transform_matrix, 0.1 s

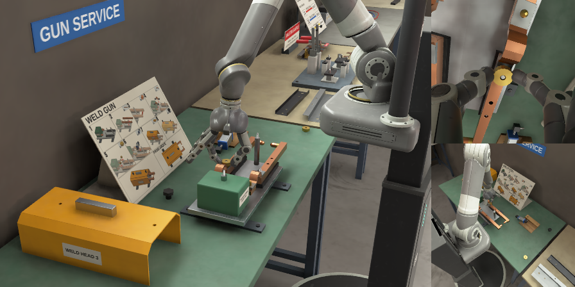R 394 299 109, 5 2 -100, 94 35 5, 22, tips 0 -24 175, 30 109 170, 0 21 178, -30 108 170. Base. Camera -301 1595 851, 45 -79 -42, -87 -49 0
matrix: -0.348 0.936 0.051 0.394 0.937 0.348 0.020 0.299 0.001 0.054 -0.999 0.109; gripper: 0.022; thumb: 0.000 -0.024 0.175; index: 0.030 0.109 0.170; middle: 0.000 0.021 0.178; ring: -0.030 0.108 0.170
base: 0.000 0.000 0.000

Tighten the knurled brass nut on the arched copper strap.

matrix: -0.083 0.995 0.057 0.395 0.997 0.083 0.008 0.299 0.003 0.057 -0.998 0.109; gripper: 0.008; thumb: 0.000 -0.003 0.167; index: 0.030 0.107 0.171; middle: 0.000 -0.008 0.164; ring: -0.030 0.102 0.173
